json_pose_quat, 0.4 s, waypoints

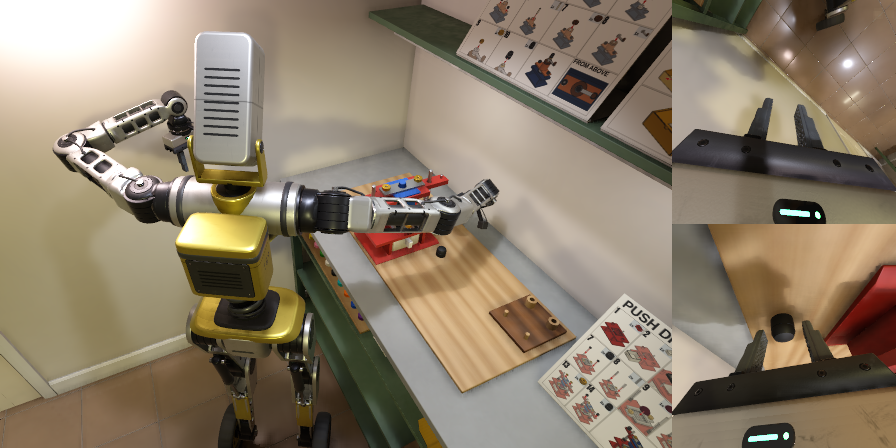R 457 -582 39, 35 36 -86, -71 71 0, 50. L 389 279 244, -1 0 -100, -87 50 1, 32. Base. Camera -680 -305 987, 74 8 -66, 11 -99 0
{"right": {"position": [0.457, -0.582, 0.039], "rotation": [0.240, -0.369, 0.892, 0.101], "gripper": 0.050}, "left": {"position": [0.389, 0.279, 0.244], "rotation": [0.002, 0.501, -0.866, -0.003], "gripper": 0.032}, "base": [0.000, 0.000, 0.000]}

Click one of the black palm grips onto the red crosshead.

{"right": {"position": [0.457, -0.582, 0.034], "gripper": 0.010}}
